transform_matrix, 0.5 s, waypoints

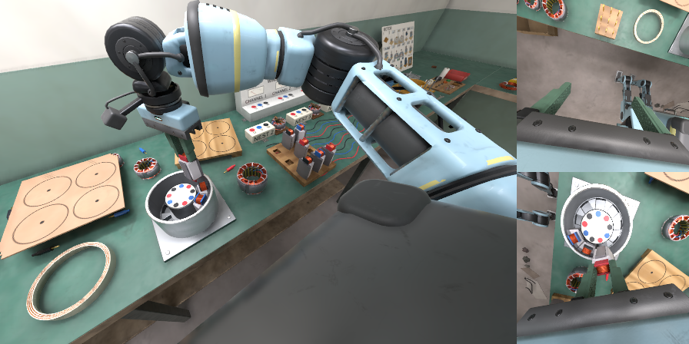R 545 -86 185, 0 0 -100, 88 47 0, 24. L 279 432 434, 0 0 -100, 0 -100 0, 110. Base. Head -36 48. Camera 193 -46 462, 54 -39 -74, -59 -81 0
right matrix: -0.472 0.882 0.002 0.545 0.882 0.472 0.002 -0.086 0.001 0.003 -1.000 0.185; gripper: 0.024
left matrix: 1.000 0.000 0.003 0.279 0.000 -1.000 0.000 0.432 0.003 0.000 -1.000 0.434; gripper: 0.110
base: 0.000 0.000 0.000
head: -0.628 0.838

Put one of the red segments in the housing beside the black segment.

right matrix: -0.471 0.882 0.001 0.546 0.882 0.471 0.016 -0.087 0.013 0.008 -1.000 0.161; gripper: 0.000
